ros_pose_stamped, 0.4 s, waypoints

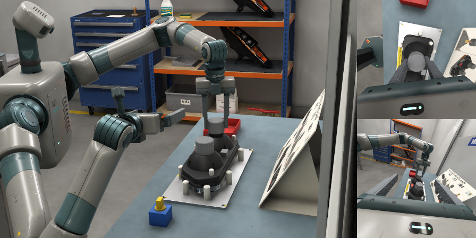R 477 -232 321, 28 94 -18, 96 -27 10, 128. L 635 110 152, 0 0 -100, 100 5 0, 58. Camera 631 -1473 775, -7 93 -35, 100 6 -5
right_pose: {position: {x: 0.4773, y: -0.2322, z: 0.3206}, orientation: {x: -0.590, y: -0.490, z: -0.534, w: 0.356}}
right_gripper: {position: 0.1280}
left_pose: {position: {x: 0.6347, y: 0.1096, z: 0.1523}, orientation: {x: -0.689, y: -0.725, z: 0.000, w: 0.001}}
left_gripper: {position: 0.0575}

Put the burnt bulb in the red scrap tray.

right_pose: {position: {x: 0.4844, y: -0.2174, z: 0.3148}, orientation: {x: -0.607, y: -0.503, z: -0.520, w: 0.329}}
right_gripper: {position: 0.1200}
left_pose: {position: {x: 0.6312, y: 0.1509, z: 0.2292}, orientation: {x: -0.696, y: -0.713, z: -0.065, w: -0.059}}
left_gripper: {position: 0.0477}
